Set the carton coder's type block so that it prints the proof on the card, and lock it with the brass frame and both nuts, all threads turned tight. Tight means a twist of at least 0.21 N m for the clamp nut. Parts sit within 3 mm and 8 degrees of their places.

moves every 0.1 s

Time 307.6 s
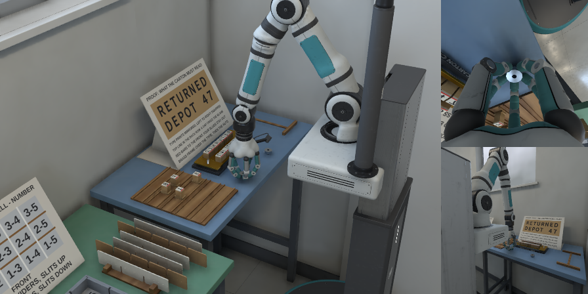C531 R516795706500600500454500411024t500480646i519494647m512515646r488516646l481494647e549638694

R491477506500488500500
R482479510499479500500
R475482513499472500500
R471484515500468500500
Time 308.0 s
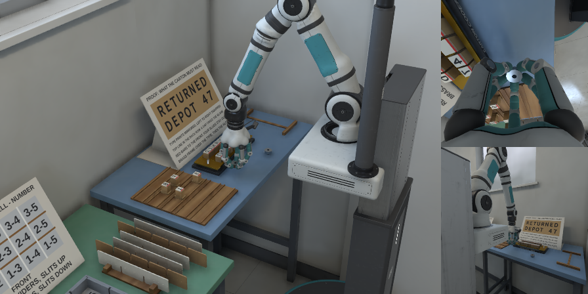C531 R507787710500600500487500401024t500480646i519494647m512515646r488516646l481494647e554635693

R468486517500464500500
R466488518500462500500
R467491517500463500500
R470493516500466501500
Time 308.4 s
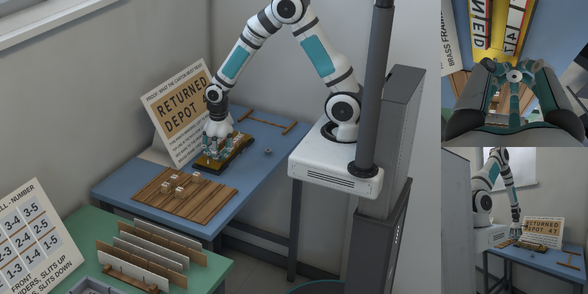C531 R494783717501600500535499406024t500480646i519494647m512515646r488516646l481494647e550638695

R474496513500470501500t500507496i487503493r507492495l512502494
R479499511500475501500
R487506507500484501500
R495512504500493500500
